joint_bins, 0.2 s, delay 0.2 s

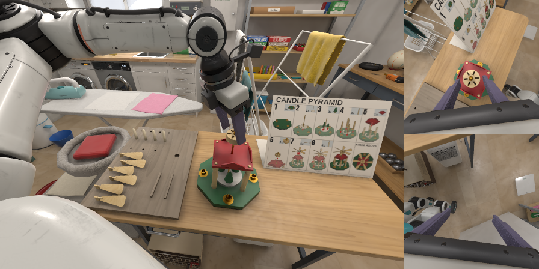R joints 50 124 -57 133 -75 75 -167, 222 -458 133, 0 0 -100, 1 -100 0, 128. L joints 123 46 -105 111 104 -73 31, 480 145 246, 30 -18 -94, -54 -84 0, 68. Torso joints 390. Base. Head 31 39. Camera 143 45 510, 66 40 -63, 52 -85 0

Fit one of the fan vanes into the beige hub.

128 128 128 128 128 128 128 255 145 146 129 143 129 111 160 135 128 128 128 128 128 128
